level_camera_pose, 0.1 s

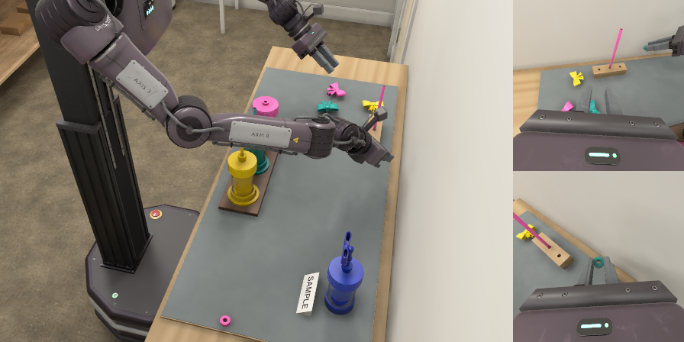R 337 917 978, 67 65 36, 48 0 -88, 19. L 221 846 1272, 68 62 -39, -50 0 -87, 24. Base. Camera 1823, 0 71 71, 100 -1 0
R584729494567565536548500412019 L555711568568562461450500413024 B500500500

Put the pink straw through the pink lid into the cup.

R584724495567564536548500412011 L555706568
